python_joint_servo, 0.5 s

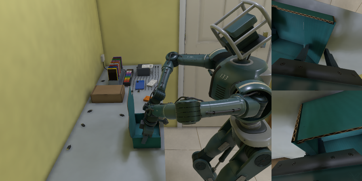R joints 86 33 -113 103 48 -61 86, 523 -128 23, 49 1 -87, -1 100 0, 9. L joints 104 26 -125 99 82 -45 77, 514 84 64, 30 -17 -94, 3 99 -17, 52. Torso joints 375. Base. Camera 446 1042 874, 8 -88 -48, -100 -6 -7
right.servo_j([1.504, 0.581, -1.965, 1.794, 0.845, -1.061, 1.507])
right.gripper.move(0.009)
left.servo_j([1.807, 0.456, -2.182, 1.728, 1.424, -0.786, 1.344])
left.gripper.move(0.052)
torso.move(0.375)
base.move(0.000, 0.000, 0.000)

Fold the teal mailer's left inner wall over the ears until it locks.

right.servo_j([1.490, 0.578, -1.971, 1.791, 0.816, -1.053, 1.523])
right.gripper.move(0.000)
left.servo_j([1.705, 0.359, -2.213, 1.759, 0.948, -0.953, 1.752])
left.gripper.move(0.036)
